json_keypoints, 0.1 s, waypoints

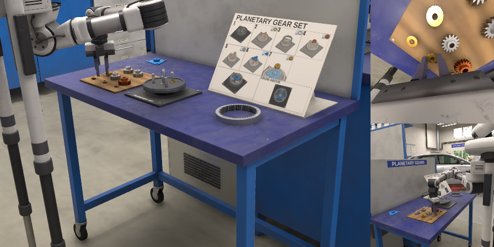R 504 145 45, 0 0 -100, 89 -45 0, 24. Base. Camera -322 -1540 549, 54 75 -37, 80 -60 -4
{"arm": {"points": [503.9, 144.8, 165.2, 484.5, 154.8, 45.1, 524.0, 134.7, 45.3]}, "base": [0.0, 0.0, 0.000]}

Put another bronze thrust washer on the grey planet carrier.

{"arm": {"points": [508.0, 130.0, 212.0, 493.0, 137.6, 91.9, 524.5, 121.5, 92.1]}, "base": [0.1, 0.4, 0.000]}
